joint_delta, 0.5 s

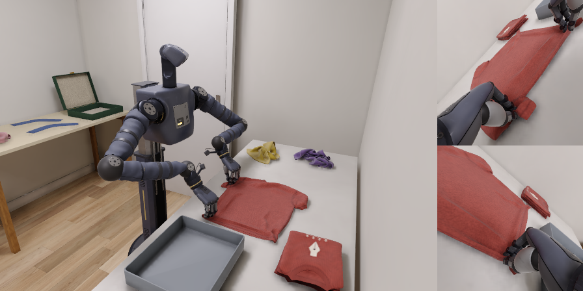R joints 39 65 -76 128 17 -64 76, 422 -236 16, 0 1 -100, 100 1 0, 0, tips 15 39 125, 21 51 126, 5 50 125, -13 48 122, -28 49 109. L joints 46 39 -90 129 8 -80 77, 379 58 18, 3 -1 -100, -96 28 -4, 0, tips 14 -39 126, 21 -51 126, 5 -51 125, -12 -47 122, -27 -48 109. Torso joints 707. Base. Camera 939 -1148 742, -43 82 -36, 88 47 2

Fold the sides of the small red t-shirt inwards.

R547493515495604464448500t504534482i498480491m500491495r500500500l500501501 L550482542505619442492500t504463482i499520491m500508496r500500500l500500500 B500500500
